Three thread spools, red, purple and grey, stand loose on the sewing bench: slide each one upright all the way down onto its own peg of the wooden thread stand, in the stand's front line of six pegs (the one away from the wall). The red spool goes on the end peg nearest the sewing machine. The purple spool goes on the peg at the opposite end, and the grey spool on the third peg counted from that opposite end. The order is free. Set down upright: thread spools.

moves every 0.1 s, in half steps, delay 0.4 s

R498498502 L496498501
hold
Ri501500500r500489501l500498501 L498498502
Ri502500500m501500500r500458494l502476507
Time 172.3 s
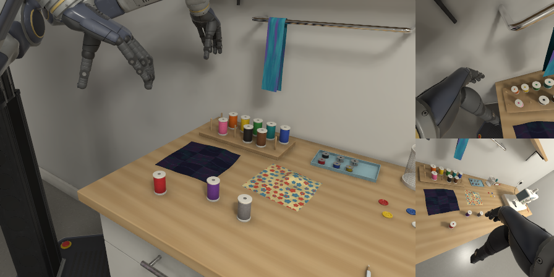C526 R457540397500600500599500515096t515488623i521606624m504606625r487607622l472604602e387549380 L504547504504600494467496406096t515512623i521394624m504394625r487393622l472396602e417518493

Rm502500500r502436467l506446496
Rm502500500r503448447l507438468
Ri501500500r502475456l504461454
Rl502488462
hold
Rt500501500i500499500m500499500r500501495l501501494
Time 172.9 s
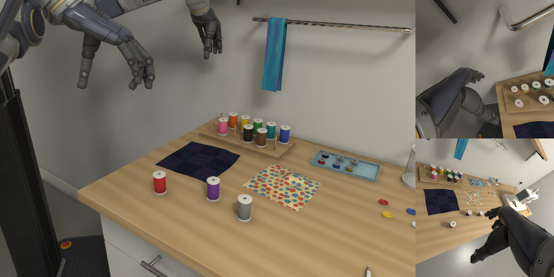C526 R457540397500600500599500515096t515488623i523605624m505606625r488564615l474578609e387549380 L504547504504600494467496406096t515512623i521394624m504394625r487393622l472396602e417518493

R499508508498498498500t500509501i500488501m500491500l500500498 L489500509
R504524517494494497500t500511501i500485501m500488500 L478500515
R511544526491486495500t500515501i500487500m500488500 L465500522
R518562534489480493500t500513500i500489500m500488500 L454498529
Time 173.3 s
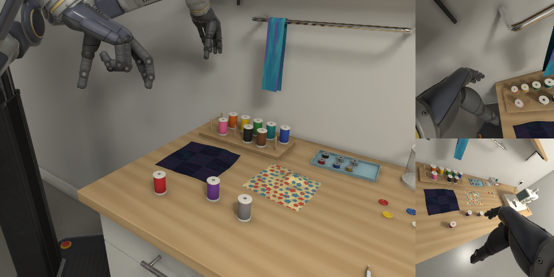C526 R457540397500600500599500515096t515488623i524605624m506606625r490539571l479539562e387549380 L504547504504600494467496406096t515512623i521394624m504394625r487393622l472396602e417518493

R521576541487476492500t500513500i500495500m500488500 L448498532
R523582543483474492500t500507500i500494500m500489500e489564543 L445498533
R523586543483472490500t500505500i500496500m500495500e482564550 L443500533e456512478
R521586543483472490500t500504500i500498500m500499500e492578567 L443500533e456510480
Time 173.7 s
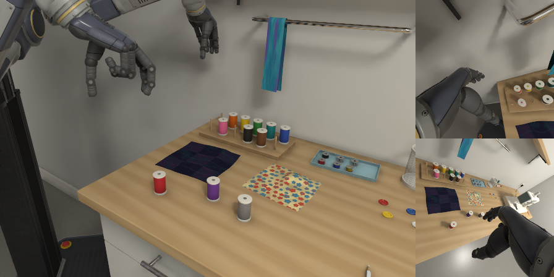C526 R459546400502600496598499520079t515499624i524591625m506595625r490540567l478539560e387554383 L500547507505600494467496406096t515512623i521394624m504394625r487393622l472396602e413520490

R521586541483472490500t501512499i500495500m500496499r500500497l501500498e506592596 L443500533
R519588539483472490500t500503500i500498500m500497500r500500499l501500500e509594618 L445500533
R516588532485476490500t500498500i500499500m500499500e506582632 L445500535
R511586526487480492500r500500501l500500501e503564635 L445498535
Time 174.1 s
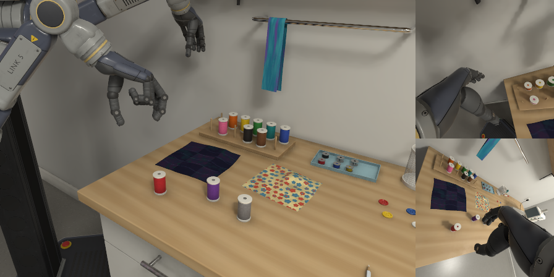C526 R465564408510599486592496539057t515511624i523583625m506582625r490540567l478539560e384569392 L489547513505600494467496406096t515512623i521394624m504394625r487393622l472396602e403524485

R506570517491486495500e502542615 L445498533
R499552508t500498500e502522583 L444500531
R498530502498498500500e502510545 L444498531
R498510502 L445498533
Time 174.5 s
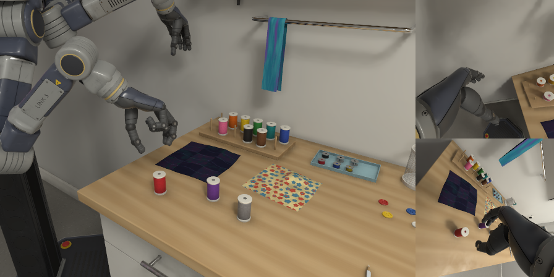C526 R470583416521595478582496557049t515516624i523580625m506580625r490540565l479539559e385588416 L477548520505600494467496406096t515512623i521394624m504394625r487393622l472396602e395527482

R498500502 L447500534
L448500532
L456500527
L467500520
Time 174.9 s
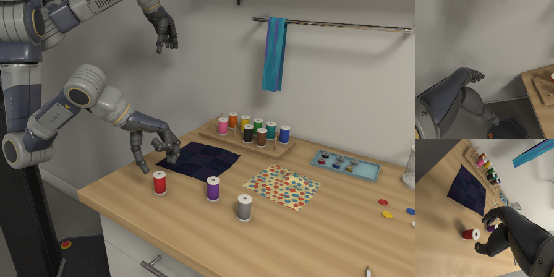C526 R471595418524594475578496562053t515513624i524581625m506581625r490540566l479539560e386594436 L465547527505600494467496406096t515512623i521394624m504394625r487393622l472396602e387529480

L478500513
hold
hold
hold
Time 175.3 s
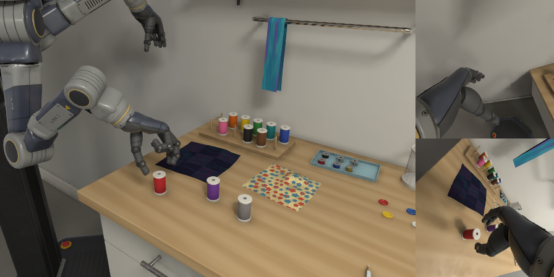C526 R471596418524594475578497562053t515512624i524581625m506581625r490540566l479539560e386594436 L454548534505600494467496406096t515512623i521394624m504394625r487393622l472396602e381531480

hold
hold
R496496503 L496498503
hold
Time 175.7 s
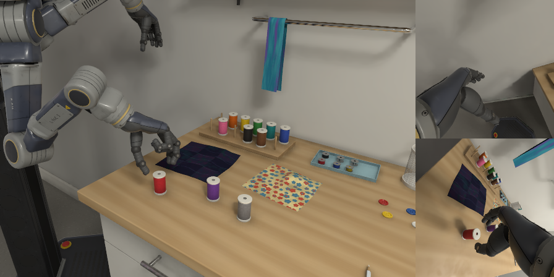C526 R471596418524594475578497562053t515512624i524581625m506581625r490540566l479539560e386594436 L452548535505600494467496406096t515512623i521394624m504394625r487393622l472396602e380532479

R496498501
hold
hold
R500512500t500506500i500495500m500495500
R500526500e502504529
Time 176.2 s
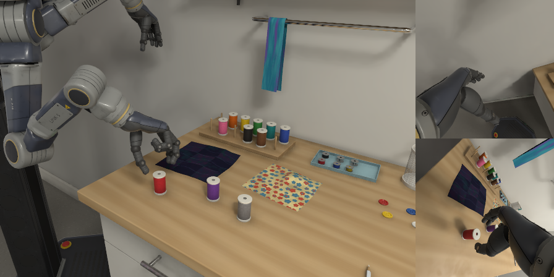C526 R470595418524594475578497562053t515512624i524581625m506581625r490540566l479539560e386594436 L452547535504600494467496406096t515512623i521394624m504394625r487393622l472396602e380531479

R500532500i500495500m500495500e502504534
R500530502t500504500i500495500m500495500
R498522502500500500500t500504500i500495500m500495500
R496512501i500495500m500495500
Rt500504500i500495500m500495500
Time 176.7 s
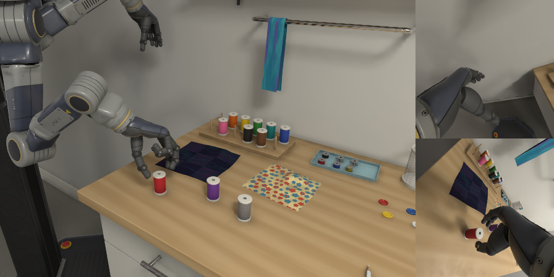C526 R471599417524594475578497562045t515517624i524577625m506577625r490540566l479539560e386595439 L452547535504600494467496406096t515512623i521394624m504394625r487393622l472396602e380531479

R498500502t500504500i500495500m500495500
Rt500504500i500495500m500495500
Rt500504500i500495500m500495500
Rt500504500i500495500m500495500
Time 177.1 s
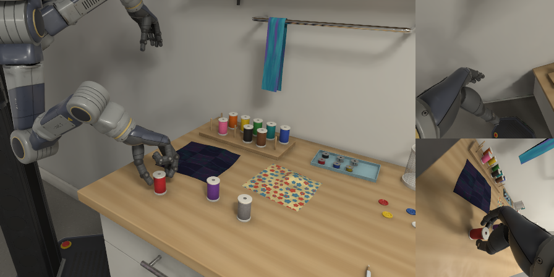C526 R471604418524594475578497562035t515521624i523571625m506571625r490540566l479539560e385595444 L452547535504600494467496406096t515512623i521394624m504394625r487393622l472396602e380531479

Rt500499500i500495500m501500500
Rt500502500i500499500m500499500
Rt500508498i500498499m500497498r500500499l500500499
Rt501514497i499496498m500494498r500500497l501500497
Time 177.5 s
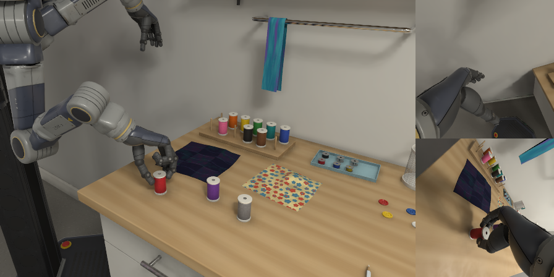C526 R471604418524594475578497562026t515525624i524565626m506565625r490540566l479539560e385595445 L452547535504600494467496406096t515512623i521394624m504394625r487393622l472396602e380531479

R498496502t501512497m500495498
R498480502i499495499r500500497
R500460502m500494498r500500497l501500497
R503436504500498500500
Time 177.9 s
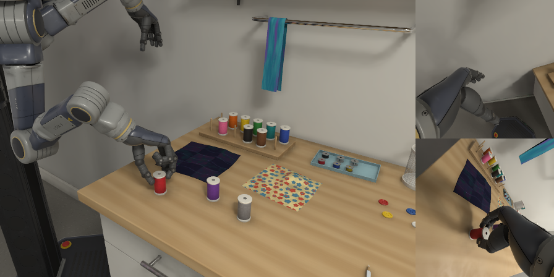C526 R471604418524594475578497562024t515525624i524564625m506565625r490540566l479539559e385595445 L452547535504600494467496406096t515512623i521394624m504394625r487393622l472396602e380531479

R513418510502496500500t500511498i499494498r500500497
R537420525502494500500r500501497l500500498
R562436540t500512497l500500498
R576460552500496500500t501514497m499493498r500501497l500501498
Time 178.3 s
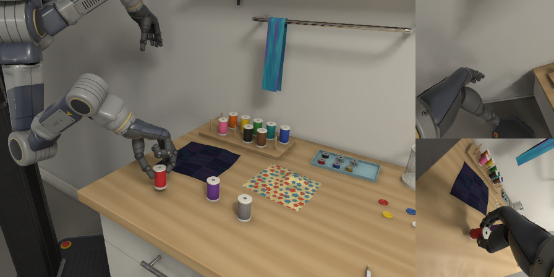C526 R471598418524594475578497563023t516526624i524564626m506565625r490540562l479539555e386595441 L452547535504600494467496406096t515512623i521394624m504394625r487393622l472396602e380531479

R584480557500494500500t501515496i499494498
R588492557500494500500r500501498l500501499
R588498557500494498500l500501499e567466480
R586500557500496498500r499501499e568466488 L496498501
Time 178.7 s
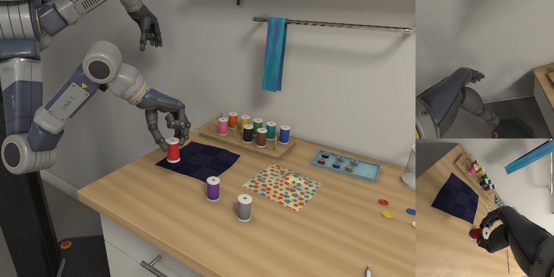C526 R481583424524594477576497565023t515526624i523563625m507564625r490540559l479539553e395589420 L452547535505600494467496406096t515512623i521394624m504394625r487393622l472396602e380531479

R586500555502496498500e571466499
R588500555502494498500e572464507
R588500555500494498500m500492497r500502499l500501500e573460513
R588502557500494498500
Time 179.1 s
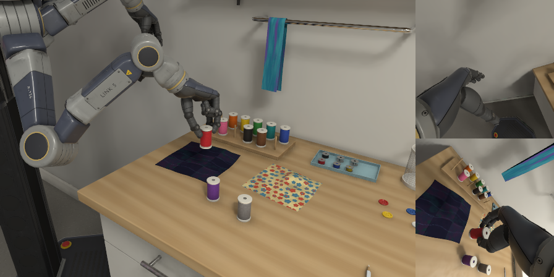C526 R501581436524594478573497568022t515526624i523563625m506564626r490541557l479541551e412581412 L452547535505600494467496406096t515512623i521394624m504394625r487393622l472396602e380531479

R588502555
R588502555500496498500
R586502553500494500500
R582510551500494500500
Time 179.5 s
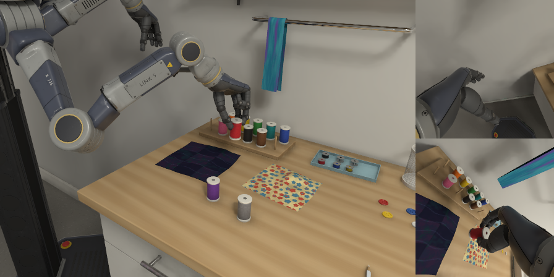C526 R521581449525595480570497571022t515526624i523563625m506564626r490542556l478541551e428572413 L452547535505600494467496406096t515512623i521394624m504394625r487393622l472396602e380531479

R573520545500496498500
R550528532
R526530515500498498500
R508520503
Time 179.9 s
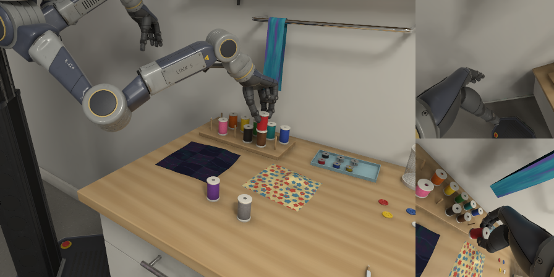C526 R540581461525595481567497574022t515526624i523563625m506564626r490543556l478542551e444562421 L452547535505600494467496406096t515512623i521394624m504394625r487393622l472396602e379531479

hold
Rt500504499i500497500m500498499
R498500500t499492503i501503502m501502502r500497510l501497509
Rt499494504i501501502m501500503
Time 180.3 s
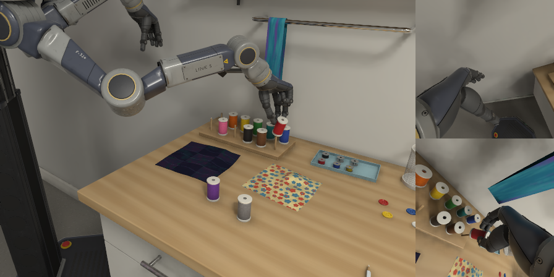C526 R550587468525595482566497575010t516534622i523559624m506560624r490543556l478542551e451556430 L452547536504600494467496406096t515512623i521394624m504394625r487393622l472396602e379531479

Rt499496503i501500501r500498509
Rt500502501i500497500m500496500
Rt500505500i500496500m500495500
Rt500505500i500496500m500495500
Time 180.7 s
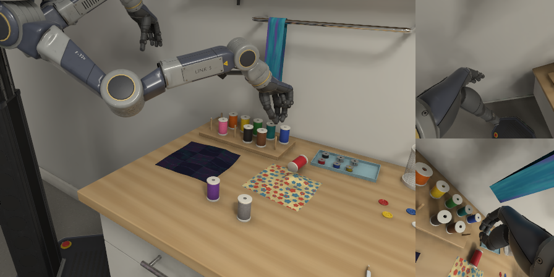C526 R550587467526595482566496575006t516537622i523558624m506558624r490541560l479540555e451556430 L452547535505600494467496406096t515512623i521394624m504394625r487393622l472396602e379531479

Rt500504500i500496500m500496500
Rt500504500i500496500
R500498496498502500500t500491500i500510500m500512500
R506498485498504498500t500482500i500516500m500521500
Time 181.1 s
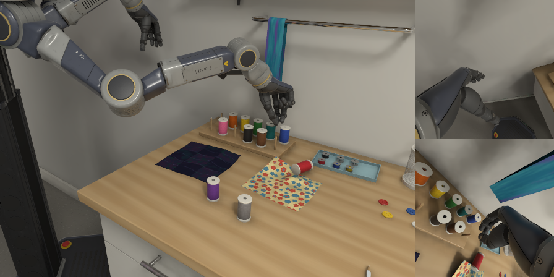C526 R550587467526595482566496575002t515537624i524555625m507554625r490540566l479539560e451556430 L452547535504600494467496406096t515512623i521394624m504394625r487393622l472396602e379531479

R512498471497508496500t500474500i501525500m499523500
R517498460495512493500t500473500i500526500m499521500
R520500454493512493500i500520500m500518500
R522500452493514493500
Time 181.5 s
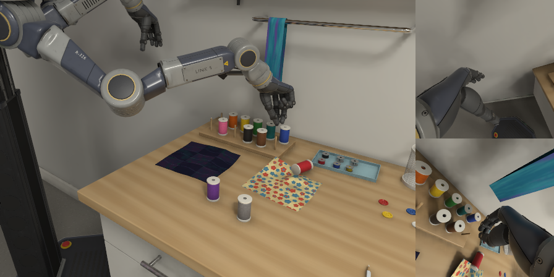C526 R551587466526595481567497575005t515537624i524556625m507557625r490540566l479539560e451556430 L452547535504600494467496406096t515512623i521394624m504394625r487393622l472396602e379531479

R522502452493514493500
R522506452491514493500m500502500
R520514454491514493500
R519522458493514491500
